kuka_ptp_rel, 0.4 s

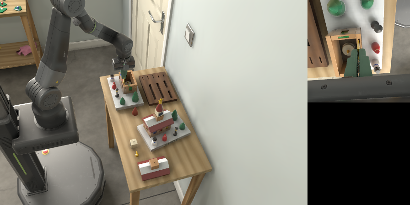R joints -29 34 100 0 46 118, 462 145 145, 0 0 -100, -100 0 0, 2. Torso joints 471. Base. Camera 210 -938 1273, 24 59 -77, 95 -30 7

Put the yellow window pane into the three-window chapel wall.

PTP_REL {A1 0.01, A2 0.96, A3 0.33, A4 0.00, A5 -1.29, A6 0.00}
GRIP(3.4)
